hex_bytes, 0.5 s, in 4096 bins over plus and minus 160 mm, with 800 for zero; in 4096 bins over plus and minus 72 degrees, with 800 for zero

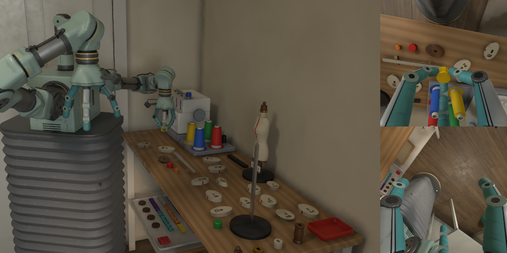R -268 299 1037, 0 100 0, -79 0 -61, 142, tips 0 -82 147, 71 41 147, -71 41 147. L -106 540 1745, -1 100 0, -88 -1 47, 22, tips 0 19 145, 16 -10 146, -17 -9 146. Base. Camera 696, 1 29 96, 100 -3 0

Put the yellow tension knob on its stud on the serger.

7FF80180080080080000080080080080080080080080080041B99D62C7FE80368DF278008008008008008008087F980C800800800
